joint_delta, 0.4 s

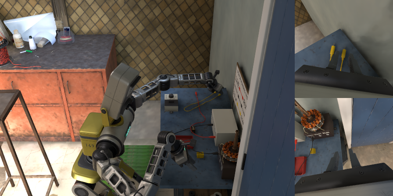R joints 85 45 -50 118 -105 103 49, 460 -167 970, 55 15 -82, 25 -97 0, 31. L joints 92 61 -94 44 -111 58 41, 556 683 813, 38 48 -79, 79 -62 0, 31. Torso joints 227. Base. Camera 521 -1236 2090, -19 80 -57, 98 21 -4

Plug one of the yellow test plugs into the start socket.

L473466507430522469469500 B500500500
